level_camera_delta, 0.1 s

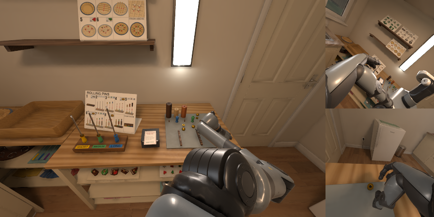R 391 616 548, 11 94 32, 88 6 -47, 19, tips 17 22 108, 26 71 109, 6 44 74, -13 40 66. L -243 30 -293, 67 24 70, 72 1 -70, 96, tips 17 13 122, 29 -106 123, 6 -107 125, -18 -107 121. Base. Head -62 34. Camera 662, 0 56 83, 100 0 0

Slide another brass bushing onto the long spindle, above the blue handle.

R504518509500500500501t500499500i500500500m500500500r500500500 L500500500t500500500 B500500500 E501500
